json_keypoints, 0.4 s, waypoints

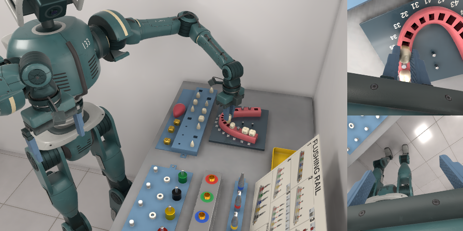R 358 -212 371, 0 0 -100, 0 -100 0, 110. L 424 452 89, 0 0 -100, 13 99 0, 18. Base. Camera 982 -467 923, -54 58 -62, 74 67 -3
{"right": {"points": [358.3, -212.3, 490.8, 358.3, -147.3, 370.8, 358.4, -277.3, 370.8]}, "left": {"points": [424.1, 452.2, 208.7, 426.7, 471.4, 88.7, 421.6, 433.3, 88.7]}, "base": [0.0, 0.0, 0.000]}

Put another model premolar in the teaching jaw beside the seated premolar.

{"right": {"points": [358.2, -212.7, 490.4, 358.2, -147.6, 370.5, 358.2, -277.6, 370.4]}, "left": {"points": [424.6, 453.8, 203.0, 425.9, 464.4, 83.0, 423.4, 444.2, 83.0]}}
